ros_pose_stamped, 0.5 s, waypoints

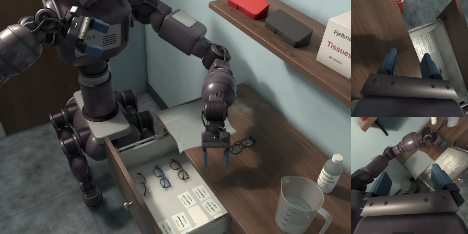R 469 -61 1255, 43 82 -38, 80 -54 -27, 94. L 847 164 917, 58 -31 -75, -50 -87 -3, 57. Camera 1466 -337 1826, -65 36 -67, 48 88 1
right_pose: {position: {x: 0.4692, y: -0.0607, z: 1.2547}, orientation: {x: -0.767, y: -0.322, z: -0.426, w: 0.355}}
right_gripper: {position: 0.0940}
left_pose: {position: {x: 0.8473, y: 0.1639, z: 0.9170}, orientation: {x: 0.902, y: -0.246, z: 0.344, w: 0.080}}
left_gripper: {position: 0.0574}

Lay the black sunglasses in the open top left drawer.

right_pose: {position: {x: 0.4691, y: -0.0607, z: 1.2547}, orientation: {x: -0.767, y: -0.322, z: -0.427, w: 0.355}}
left_pose: {position: {x: 0.8095, y: 0.2504, z: 0.9176}, orientation: {x: 0.806, y: -0.489, z: 0.288, w: 0.167}}
